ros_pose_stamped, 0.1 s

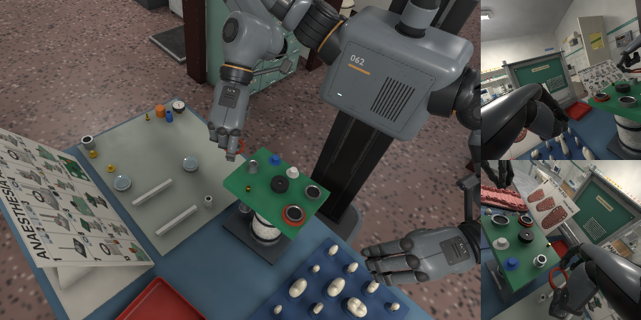R 502 -157 237, -1 0 -100, 92 38 -1, 23, tips 17 19 108, 26 73 109, 6 45 63, -14 43 57. L 529 177 236, 23 -53 -82, -84 32 -44, 0, tips 16 -38 123, 24 -49 124, 6 -50 124, -13 -51 121. Base. Camera 849 101 723, -53 -35 -77, -62 78 7
right_pose: {position: {x: 0.5015, y: -0.1570, z: 0.2374}, orientation: {x: -0.556, y: -0.831, z: 0.001, w: 0.003}}
right_gripper: {position: 0.0235}
right_thumb: {thumb_x: 0.0174, thumb_y: 0.0191, thumb_z: 0.1081}
right_index: {index_x: 0.0264, index_y: 0.0729, index_z: 0.1090}
right_middle: {middle_x: 0.0056, middle_y: 0.0452, middle_z: 0.0634}
right_ring: {ring_x: -0.0135, ring_y: 0.0426, ring_z: 0.0565}
left_pose: {position: {x: 0.5290, y: 0.1773, z: 0.2355}, orientation: {x: 0.504, y: -0.810, z: 0.297, w: 0.044}}
left_gripper: {position: 0.0000}
left_thumb: {thumb_x: 0.0157, thumb_y: -0.0381, thumb_z: 0.1232}
left_index: {index_x: 0.0236, index_y: -0.0490, index_z: 0.1243}
left_middle: {middle_x: 0.0056, middle_y: -0.0501, middle_z: 0.1240}
left_ring: {ring_x: -0.0130, ring_y: -0.0515, ring_z: 0.1210}
base: {forward: 0.0000, left: 0.0000, turn_left: 0.000}

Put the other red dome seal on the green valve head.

right_pose: {position: {x: 0.4952, y: -0.1100, z: 0.2511}, orientation: {x: -0.515, y: -0.857, z: -0.002, w: 0.006}}
right_gripper: {position: 0.0079}
right_thumb: {thumb_x: 0.0177, thumb_y: 0.0250, thumb_z: 0.1064}
right_index: {index_x: 0.0254, index_y: 0.0662, index_z: 0.1068}
right_middle: {middle_x: 0.0056, middle_y: 0.0447, middle_z: 0.0640}
right_ring: {ring_x: -0.0133, ring_y: 0.0418, ring_z: 0.0572}
left_pose: {position: {x: 0.5292, y: 0.1774, z: 0.2354}, orientation: {x: 0.504, y: -0.810, z: 0.297, w: 0.044}}
left_thumb: {thumb_x: 0.0158, thumb_y: -0.0412, thumb_z: 0.1224}
left_index: {index_x: 0.0236, index_y: -0.0519, index_z: 0.1243}
left_middle: {middle_x: 0.0056, middle_y: -0.0499, middle_z: 0.1233}
left_ring: {ring_x: -0.0135, ring_y: -0.0521, ring_z: 0.1211}
